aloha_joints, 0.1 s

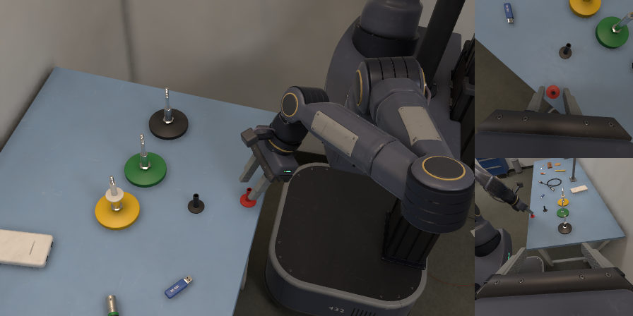R joints -2 19 8 98 30 62 89, 444 -39 284, 0 76 -65, 100 -3 -5, 110. L joints 105 53 93 148 71 -71 88, 283 366 54, 34 25 -91, 59 -80 1, 36. Torso joints 491. Camera 184 1090 1046, 11 -62 -78, -97 -24 5
[1.841, 0.930, 1.620, 2.576, 1.245, -1.238, 1.529, 0.33, -0.031, 0.333, 0.146, 1.710, 0.526, 1.077, 1.545, 1.00, 0.491]

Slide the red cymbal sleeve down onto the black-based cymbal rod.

[1.802, 0.993, 1.494, 2.581, 1.111, -1.251, 1.567, 0.31, -0.030, 0.333, 0.146, 1.710, 0.526, 1.077, 1.545, 1.00, 0.491]
